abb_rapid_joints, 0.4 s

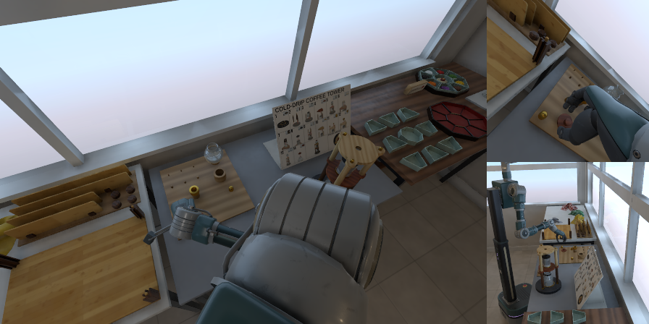R joints -13 13 -8 107 -17 -67 49, 416 -228 101, -1 -1 -100, 84 -54 -1, 37, tips 15 21 125, 24 72 125, 6 73 126, -10 40 66, -21 39 59. Torso joints 852. Base. Head -61 53. Camera 87 -68 845, 29 -53 -80, -88 -48 0
MoveAbsJ [-12.7,13.0,-7.8,106.9,-16.5,-66.9,48.9], vmax, fine, tool0;
g_MoveTo 36.7;
Set_thumb [14.7,20.8,124.8];
Set_index [23.5,72.4,125.1];
Set_middle [6.5,72.5,125.7];
Set_ring [-10.2,40.2,66.1];
Set_little [-21.2,39.2,59.4];
Set_torso [851.7];
Set_base [0.0,0.0,0.0];
Set_head [-61.3,52.8];

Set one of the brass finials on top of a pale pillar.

MoveAbsJ [-8.3,12.7,-12.5,97.9,-18.5,-62.3,52.8], vmax, fine, tool0;
g_MoveTo 36.6;
Set_thumb [14.8,20.7,124.8];
Set_index [23.3,72.1,125.7];
Set_middle [6.4,72.8,125.8];
Set_ring [-10.1,40.4,65.9];
Set_little [-21.3,39.1,58.9];
Set_torso [850.5];
Set_base [-0.1,0.0,0.0];
Set_head [-61.2,52.8];
